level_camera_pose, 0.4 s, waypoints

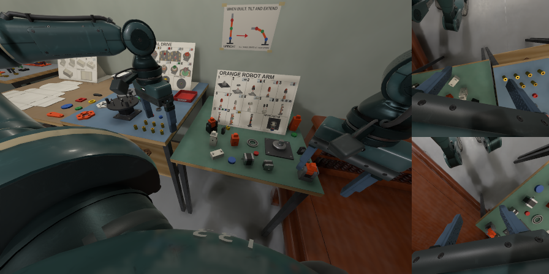R 252 257 169, 0 100 1, -68 -1 74, 75. L -141 239 356, 0 100 0, -76 0 65, 110. Base. Head 40 41. Camera 481, 0 65 76, 100 0 0
R563564292500600501432499574075 L465560339500600500424500565110 B500500500 E500500

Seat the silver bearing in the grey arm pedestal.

R572568289500600501436499577075
